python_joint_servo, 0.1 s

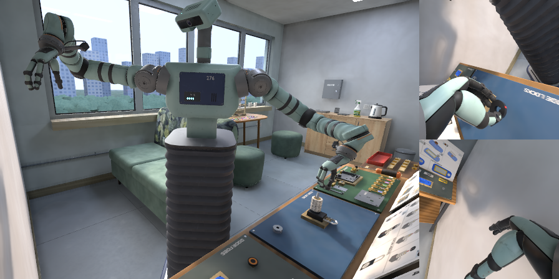R joints -22 93 47 118 117 -91 53, 358 -430 399, 0 0 -100, 100 0 0, 81, tips 13 -10 103, 18 89 104, 3 90 105. L joints -18 57 17 97 124 -97 -49, 269 469 86, -1 1 -100, -40 92 1, 18, tips 13 -23 104, 20 -55 105, 6 -53 105. Torso joints 363. Base. Camera 989 58 421, -97 -2 -25, -3 100 4
right.servo_j([-0.379, 1.629, 0.828, 2.064, 2.046, -1.589, 0.930])
right.gripper.move(0.081)
right.move_thumb(0.013, -0.010, 0.103)
right.move_index(0.018, 0.089, 0.104)
right.move_middle(0.003, 0.090, 0.105)
left.servo_j([-0.317, 0.992, 0.293, 1.696, 2.168, -1.685, -0.849])
left.gripper.move(0.018)
left.move_thumb(0.013, -0.023, 0.104)
left.move_index(0.020, -0.055, 0.105)
left.move_middle(0.006, -0.053, 0.105)
torso.move(0.363)
base.move(0.000, 0.000, 0.000)

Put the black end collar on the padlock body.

right.servo_j([-0.379, 1.629, 0.827, 2.064, 2.044, -1.588, 0.930])
left.servo_j([-0.316, 1.001, 0.306, 1.849, 2.005, -1.487, -0.540])
left.gripper.move(0.004)
left.move_thumb(0.014, -0.034, 0.102)
left.move_index(0.019, -0.050, 0.104)
left.move_middle(0.005, -0.049, 0.103)
